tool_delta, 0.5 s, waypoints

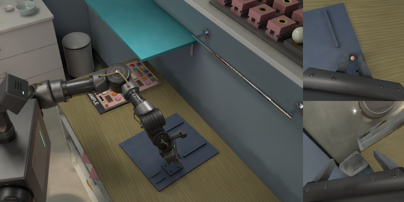R -55 1032 348, 0 100 0, -14 0 99, 110. L 125 1230 900, 48 88 3, 7 0 -100, 25. Base. Camera 1289, 0 69 72, 100 0 0

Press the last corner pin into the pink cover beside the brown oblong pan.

R500500500 L491500517500500500500 B500500500
